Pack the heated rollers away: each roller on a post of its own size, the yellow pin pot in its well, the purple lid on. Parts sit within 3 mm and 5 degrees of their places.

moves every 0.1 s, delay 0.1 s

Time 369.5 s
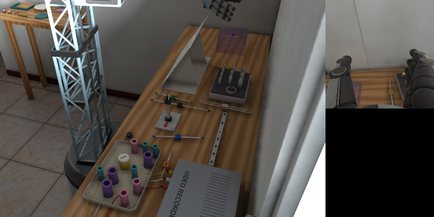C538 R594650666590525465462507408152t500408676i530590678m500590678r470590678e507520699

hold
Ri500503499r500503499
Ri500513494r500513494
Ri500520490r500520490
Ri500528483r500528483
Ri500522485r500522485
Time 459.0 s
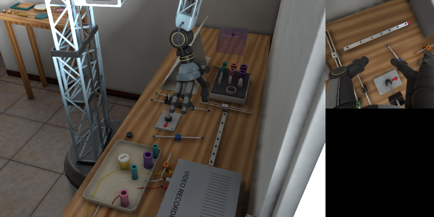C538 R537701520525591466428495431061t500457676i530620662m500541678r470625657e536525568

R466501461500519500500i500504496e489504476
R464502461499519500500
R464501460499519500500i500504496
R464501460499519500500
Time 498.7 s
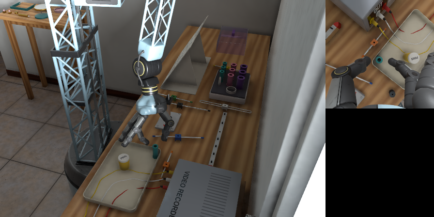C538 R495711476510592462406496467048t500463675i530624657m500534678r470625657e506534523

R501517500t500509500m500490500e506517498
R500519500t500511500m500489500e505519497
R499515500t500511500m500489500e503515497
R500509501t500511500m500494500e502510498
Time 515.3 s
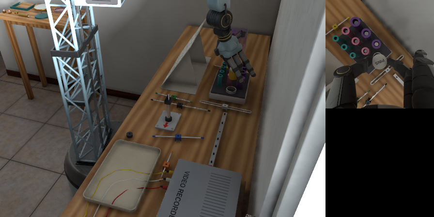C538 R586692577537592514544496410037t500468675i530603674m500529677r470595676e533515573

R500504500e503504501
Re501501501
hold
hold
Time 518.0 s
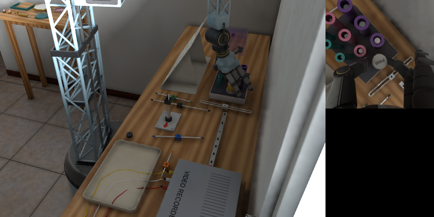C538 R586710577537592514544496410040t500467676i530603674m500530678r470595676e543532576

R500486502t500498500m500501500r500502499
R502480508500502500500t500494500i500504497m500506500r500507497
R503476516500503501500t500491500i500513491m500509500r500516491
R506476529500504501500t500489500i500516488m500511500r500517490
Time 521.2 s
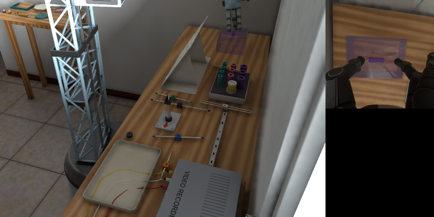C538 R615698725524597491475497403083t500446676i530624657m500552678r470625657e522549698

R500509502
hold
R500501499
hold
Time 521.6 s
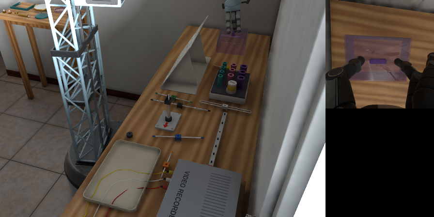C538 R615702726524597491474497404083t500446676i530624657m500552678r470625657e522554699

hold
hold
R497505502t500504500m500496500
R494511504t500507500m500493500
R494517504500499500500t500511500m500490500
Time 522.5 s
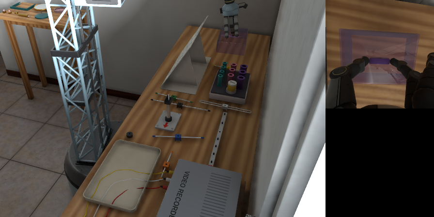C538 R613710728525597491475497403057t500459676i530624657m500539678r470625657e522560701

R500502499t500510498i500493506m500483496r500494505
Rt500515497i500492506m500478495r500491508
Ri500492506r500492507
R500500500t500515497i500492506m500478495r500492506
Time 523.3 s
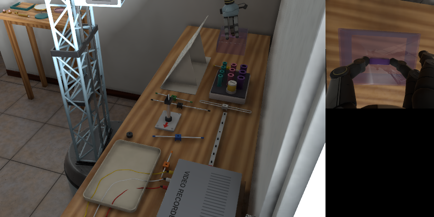C538 R613710728525597491475497403054t500460675i530608669m500537677r470607671e522561701

R500485499i500492505r500502499
R500479497i500491504
R500473491
R500470483
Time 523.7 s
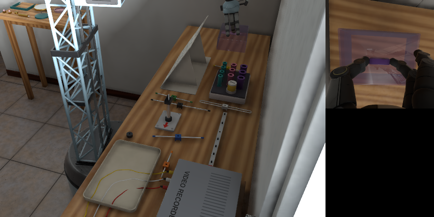C538 R613704727525596491475498403054t500460675i530597675m500537677r470606672e521556701

R501470471
R501474461500501501500
R501479453e510467474
R501483448
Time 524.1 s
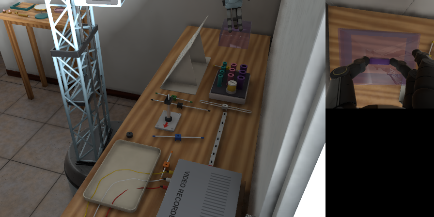C538 R614692714525597491474498403054t500460675i530595675m500537678r470607671e522542695

R500486446500501500500
R497488447
R495488447
R493488446499501501500
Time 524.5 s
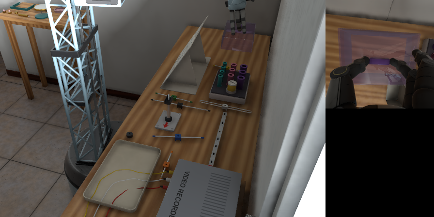C538 R613687691525596491474498404054t500460675i530595675m500537678r470607671e526529683

R492488446
R490488447500501500500
R488488448500501500500
R487487448e505477465
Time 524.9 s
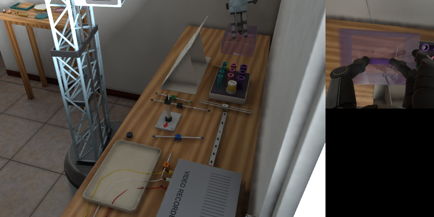C538 R610682668525596491473498404054t500460675i530595675m500537678r470607671e529519671

R486488449500501501500e504478464
R486488448e502479464
R484488448e501481465
R484488449499501500500e500481464
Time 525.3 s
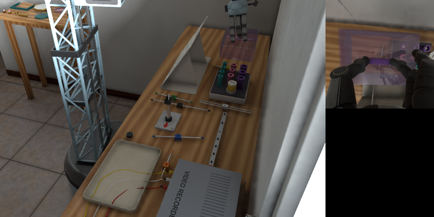C538 R604677646524597491472498404054t500460675i530595675m500537678r470607671e531510656

R484489449e499483463
R484489449500501501500e498484462
R484491450500501501500e498485461
R484493451e499488461
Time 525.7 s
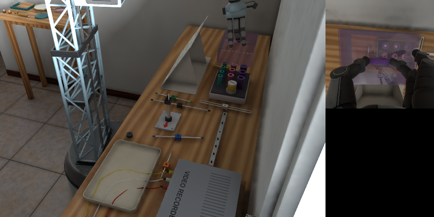C538 R598672624524597490471498404054t500460675i530595675m500537678r470607671e530502640

R485498455500501500500
R487502460
R490509468
R492513475
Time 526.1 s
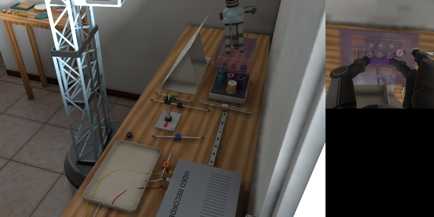C538 R592672605524596490470498405054t500460675i530595675m500537678r470607671e531498624

R495516484
R497516492
R499512498
R500508500
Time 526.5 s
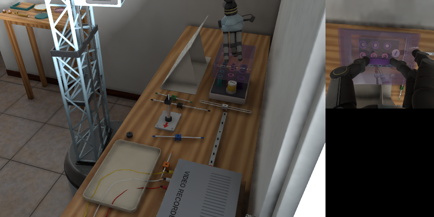C538 R590679599524597490470498405054t500460675i530595675m500537678r470607671e534503618

R500503500
hold
hold
hold
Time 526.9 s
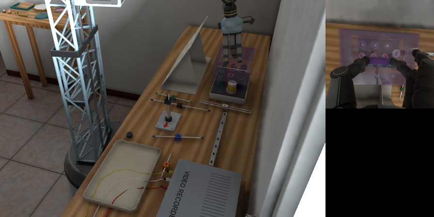C538 R590681599524597490470498405054t500460675i530595675m500537678r470607671e536505618

hold
hold
hold
R499503499
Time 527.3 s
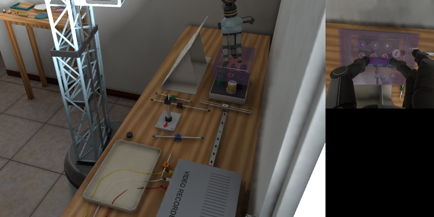C538 R590681599524597490470498405054t500460675i530595675m500537678r470607671e535505618

R498507499
R499513499
R500518499
R500522500
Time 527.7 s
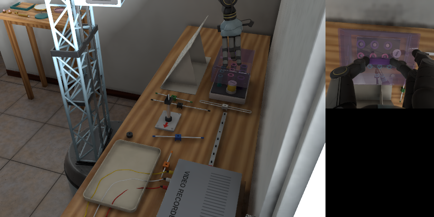C538 R590685599524597490470498405054t500460675i530595675m500537678r470607671e537507618

R499523500
R499520500
R500516500
R500512500
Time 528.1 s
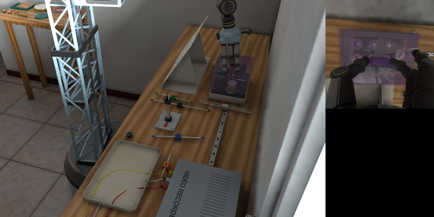C538 R590694599524597490470498405054t500460675i530595675m500537678r470607671e542515618

R500509500
R499506500
R499505500
R500505500
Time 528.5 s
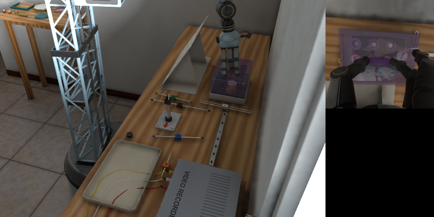C538 R590698599524597490470498405054t500460675i530595675m500537678r470607671e544520618

R500505500
R500504500
R499503500
hold
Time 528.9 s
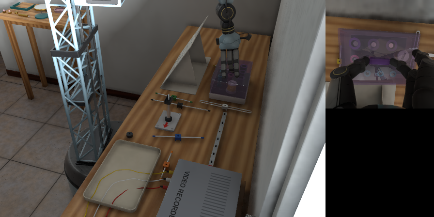C538 R590701599524597490470498405054t500460675i530595675m500537678r470607671e545522618

R500500500
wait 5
R499501500
hold
R500502500
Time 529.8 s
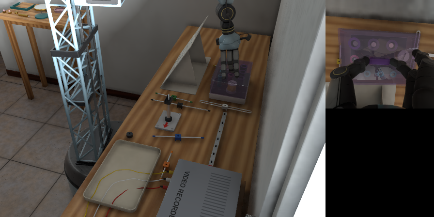C538 R590701599524597490470498405054t500460675i530595675m500537677r470607671e545522618

R500503499
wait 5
Rt500508499m500489498r500501500
R499502500t500499500m500499500
R499500500m500501500
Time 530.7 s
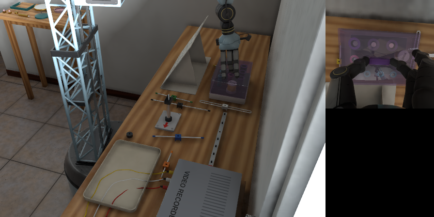C538 R590701599524596490470498405054t500460675i530595675m500537677r470607671e545522618

R500497500r500500501
R499492500t500499500r500500501
R498487500i500502499m500501500r500501500
R494481500t500495500i500504498m500505500r500502499
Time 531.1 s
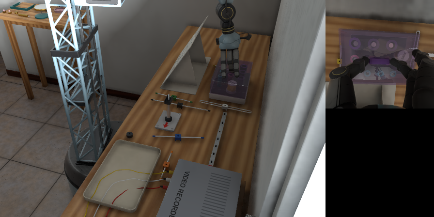C538 R590700599524597490470498405058t500458676i530595675m500539678r470607671e545521618

R488476501t500492500i500516492m500509500r500510493
R481470502t500489500i500520489m500511500r500508494
R476466503t500491500i500516490m500510500r500507494
R476467503i500514490r500507494
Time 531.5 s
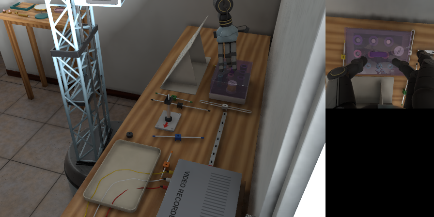C538 R585690600524596490469498405072t500451676i530609669m500547678r470614666e539511619

R479471502i500510492r500509492
R483477502t500498500
R486483502i500502498r500505496
R489491501i500503497
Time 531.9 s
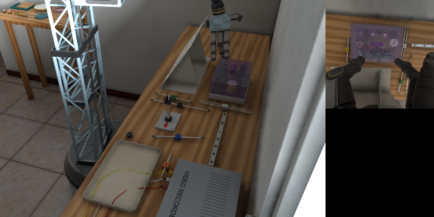C538 R576677600525596490470498405083t500446676i530622659m500553678r470622659e531498619

R493497501
R497500500
Ri500504496
hold
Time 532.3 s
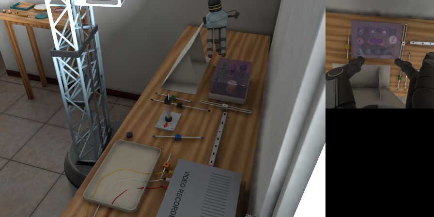C538 R572675601524596490470498405084t500445676i530622659m500553678r470625657e529496620

hold
hold
hold
hold
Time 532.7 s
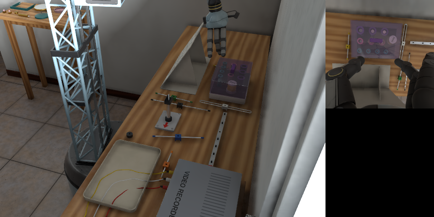C538 R572675601524597490470498405084t500445676i530622659m500553678r470625657e529496620

hold
hold
hold
hold
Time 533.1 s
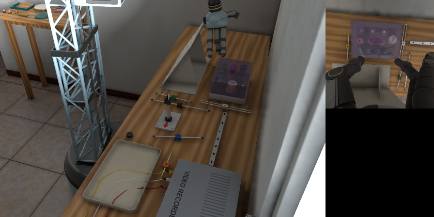C538 R572675601524597490470498405084t500445676i530622659m500553678r470625657e529496620

done
